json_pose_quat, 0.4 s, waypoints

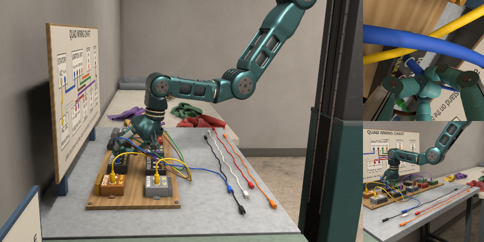R 639 116 955, 73 -7 -68, 68 -7 73, 5, tips 0 15 132, 8 5 150, -7 4 149. Base. Camera 551 1150 1310, -10 -97 -24, -100 9 3
{"arm": {"position": [0.639, 0.116, 0.955], "rotation": [0.295, 0.680, 0.616, 0.268], "gripper": 0.005, "thumb": [0.000, 0.015, 0.132], "index": [0.008, 0.005, 0.150], "middle": [-0.007, 0.004, 0.149]}, "base": [0.000, 0.000, 0.000]}

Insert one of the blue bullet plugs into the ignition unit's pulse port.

{"arm": {"position": [0.639, 0.115, 0.956], "gripper": 0.007, "thumb": [0.000, 0.015, 0.130], "index": [-0.009, -0.005, 0.139], "middle": [0.009, -0.005, 0.139]}}
